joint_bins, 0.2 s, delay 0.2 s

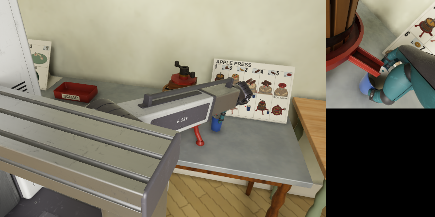R joints 24 79 162 36 -65 -62, 700 -172 78, -7 11 -99, 88 48 -1, 49, tips 15 13 122, 24 77 123, 7 78 123, -8 29 64, -17 31 57. Torso joints 635. Base. Camera -367 -279 771, 79 29 -53, 36 -93 3

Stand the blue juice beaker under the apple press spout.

128 128 128 128 128 128 98 127 115 130 129 135 129 128 136 130 128 128 128 127 128 126 128 128 128 128
